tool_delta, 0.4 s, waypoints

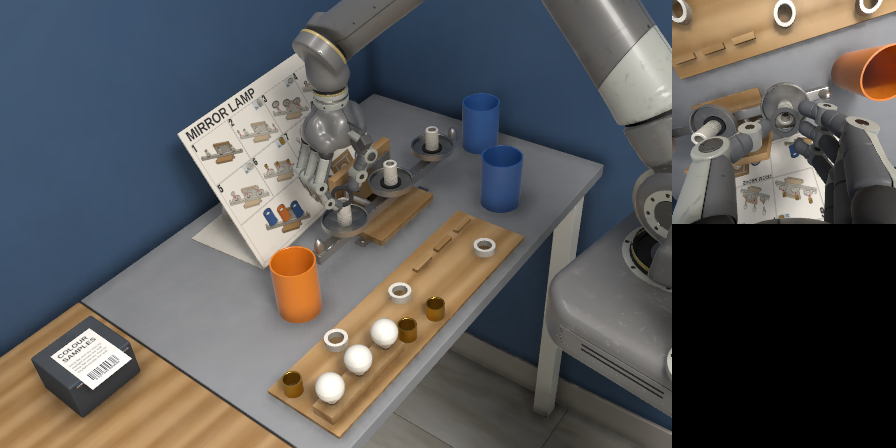R -65 792 1106, 0 100 -1, -85 -1 -53, 36, tips 0 -29 176, 30 27 178, 0 30 178, -30 26 178. Base. Camera 948, -6 62 78, 100 9 0

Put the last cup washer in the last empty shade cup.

R497500505500500500493t500503499i500500500m500495499r500500500 B500500500
